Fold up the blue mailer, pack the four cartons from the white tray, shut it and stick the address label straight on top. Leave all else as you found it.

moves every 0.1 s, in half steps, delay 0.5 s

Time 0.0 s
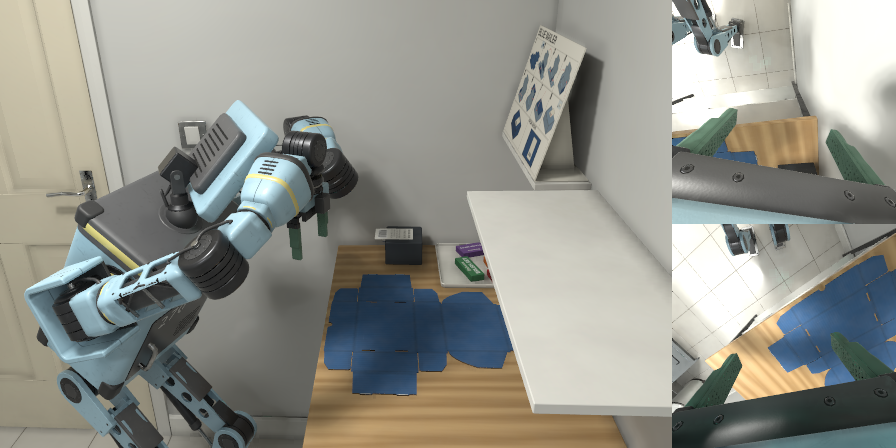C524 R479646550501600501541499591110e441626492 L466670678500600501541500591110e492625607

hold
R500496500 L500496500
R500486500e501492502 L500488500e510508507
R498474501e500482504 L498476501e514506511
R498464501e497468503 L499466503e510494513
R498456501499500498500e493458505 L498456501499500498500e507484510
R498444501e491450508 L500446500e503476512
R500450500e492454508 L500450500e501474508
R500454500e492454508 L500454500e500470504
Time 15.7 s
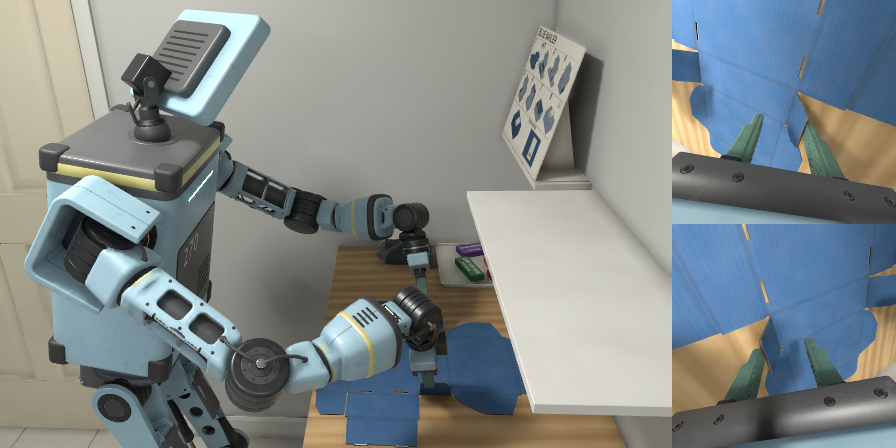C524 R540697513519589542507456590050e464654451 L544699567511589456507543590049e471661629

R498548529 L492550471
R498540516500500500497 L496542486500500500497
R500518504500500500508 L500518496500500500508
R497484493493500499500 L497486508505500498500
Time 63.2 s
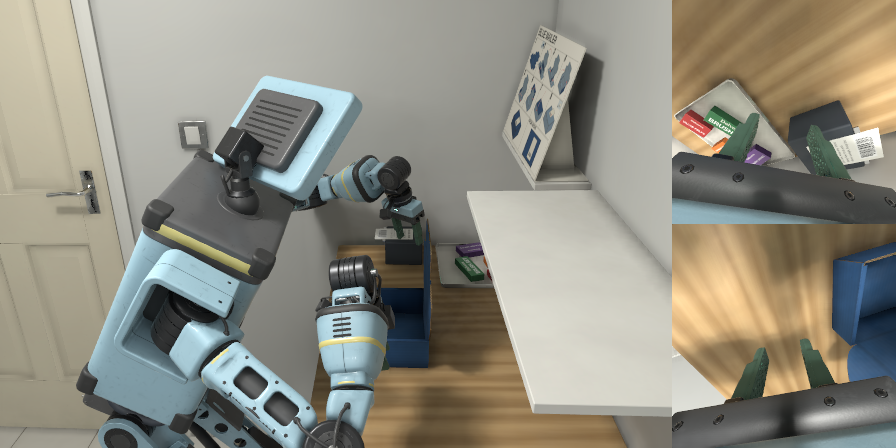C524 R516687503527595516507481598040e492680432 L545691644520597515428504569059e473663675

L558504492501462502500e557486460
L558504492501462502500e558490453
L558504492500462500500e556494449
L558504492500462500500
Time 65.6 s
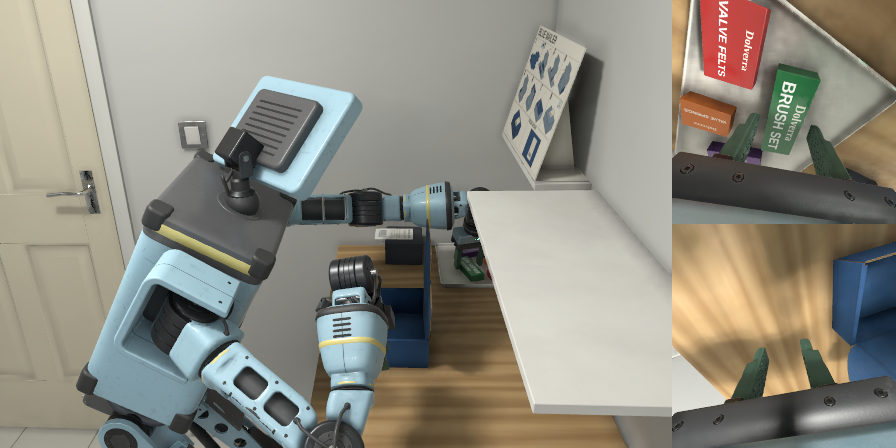C524 R516687503527595516507481598040e492680432 L585716646494597525403500477059e511663637

hold
L500500500500500500497
hold
L500500500500500500497
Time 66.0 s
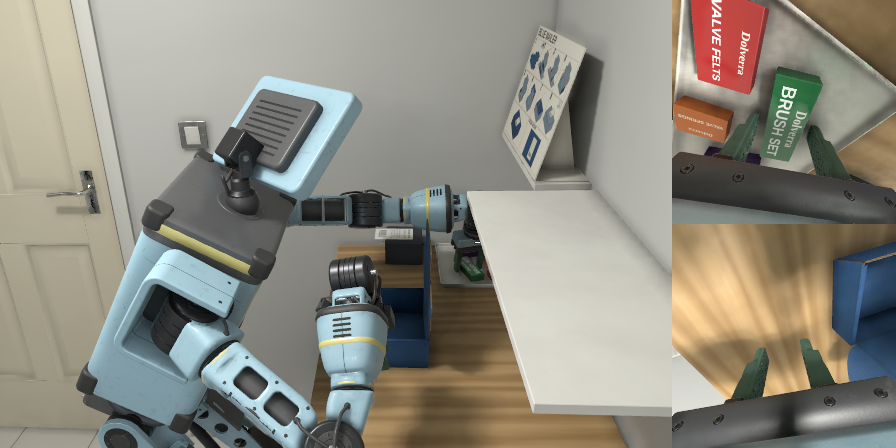C524 R516687503527595516507481598040e492680432 L585716646494597525403500477055e511663637

hold
L500500500500500500497
hold
L500500500500500500497
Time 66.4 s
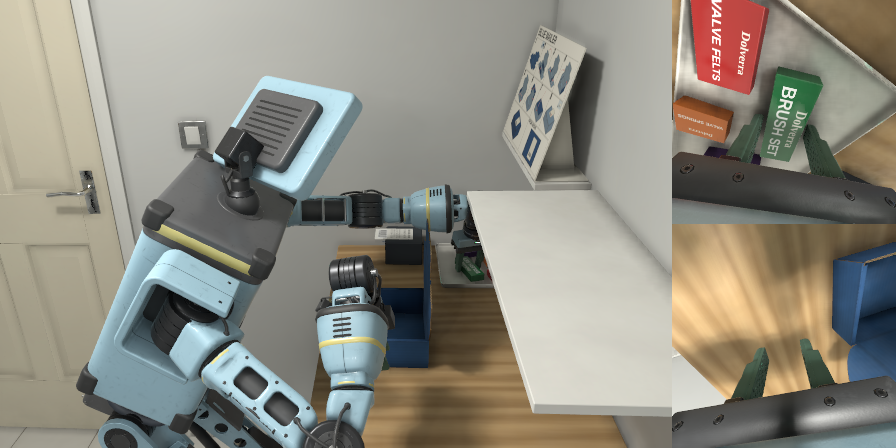C524 R516687503527595516507481598040e492680432 L585716646494597525403500477050e511663637

hold
L500500500500500500497
hold
L500500500500500500497
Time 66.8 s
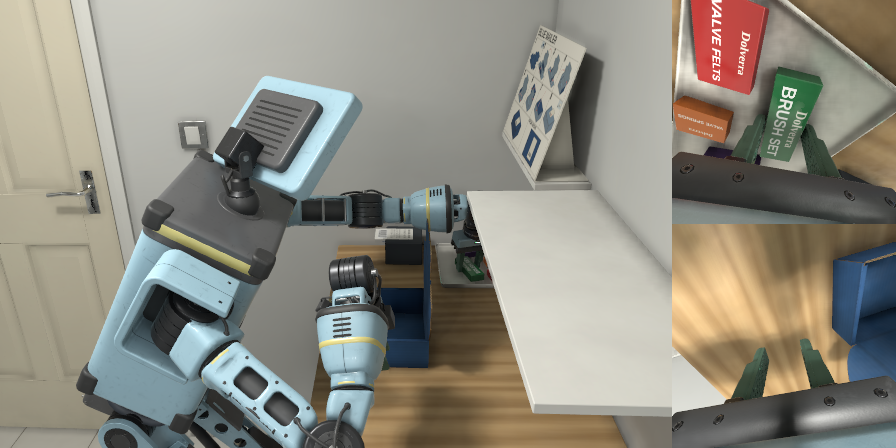C524 R516687503527595516507481598040e492680432 L585716646494597525403500477044e511663637

hold
L500492500
L500454500e501474508
L497416499500502500500
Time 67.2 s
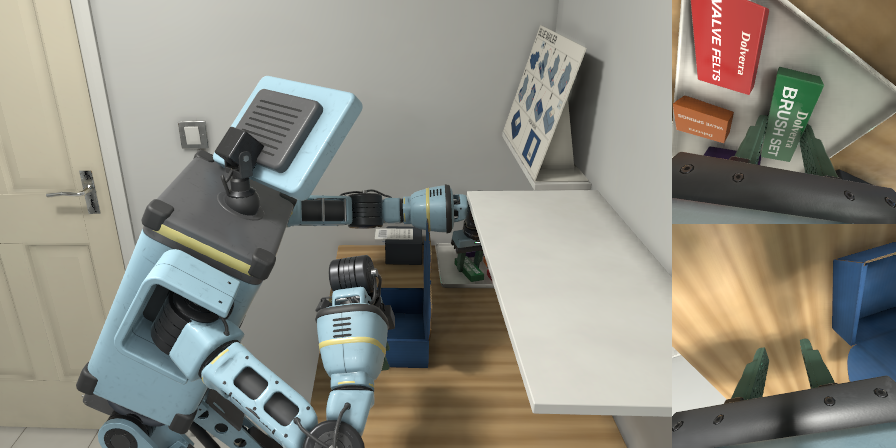C524 R516687503527595516507481598040e492680432 L585716646494597525403500477039e511663637

L486410498500508500500
L472430495500514500500
L455456496500524500500
L441476495500532500500e449512573
L431486493500536500500e442500578
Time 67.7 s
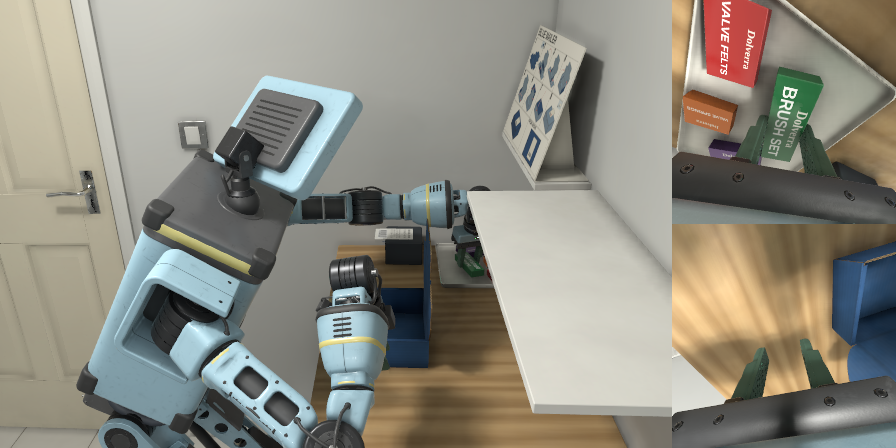C524 R516687503527595516507481598040e492680432 L585707646494597525403500478039e511659639

L428490490501538502500e440492572
L426494491501538502500
L428494490498538501500
L428492490498538501500
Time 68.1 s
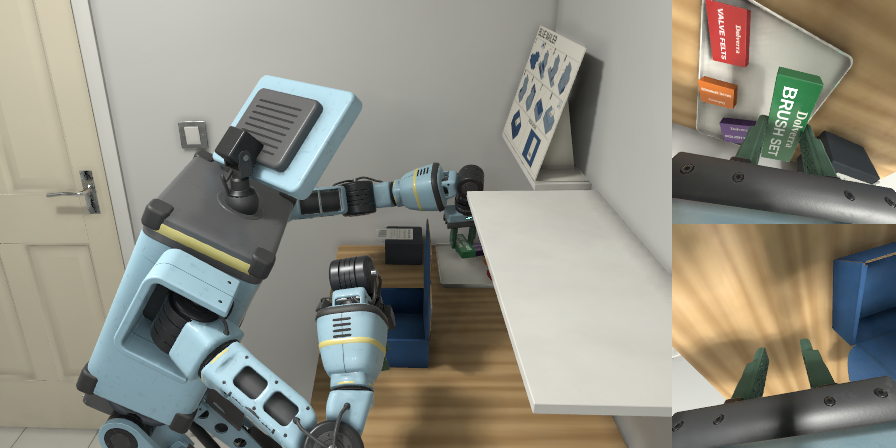C524 R516687503527595516507481598040e492680432 L576696645499597526400501494039e504659651

L431492491499538503500
L431492491501538502500
L432494489500536500500
L436494482498536501500
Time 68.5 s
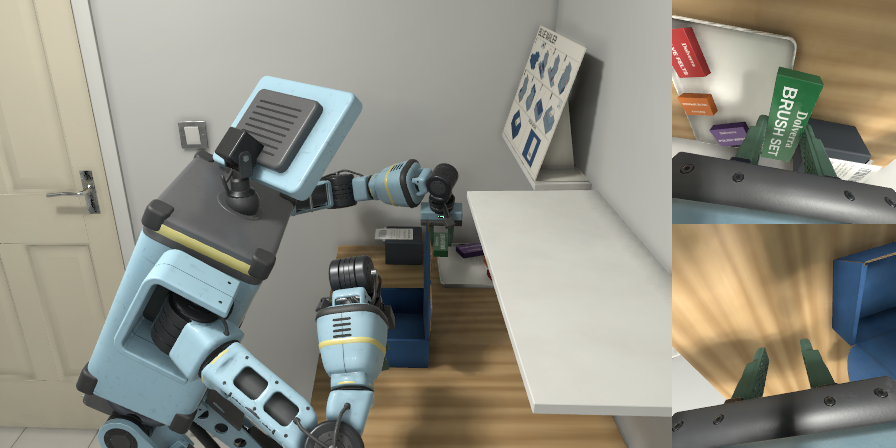C524 R516687503527595516507481598040e492680432 L561694643506596526403501522039e490658665

L443494475498538501500
L452496464500538500500
L460498454500538500500
L471498443501538502500e505494498
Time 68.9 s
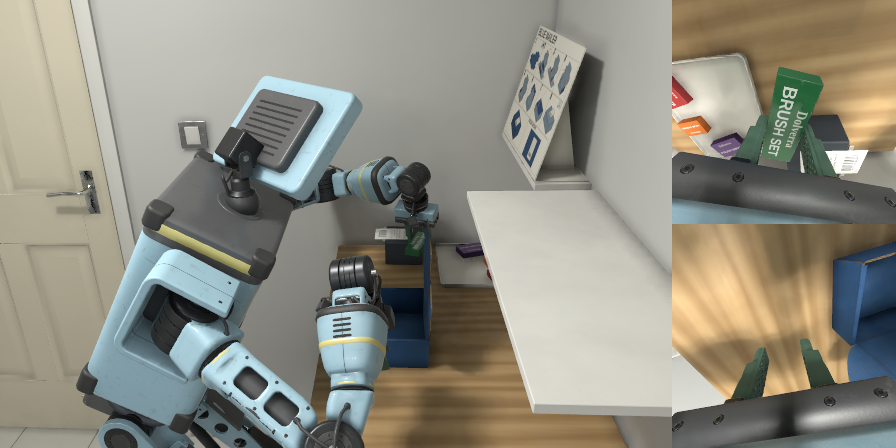C524 R516687503527595516507481598040e492680432 L546693640513596523412500548039e478656674

L477500433499536503500
L485500426498536501500
L486502423500538500500
L487500421500538500500
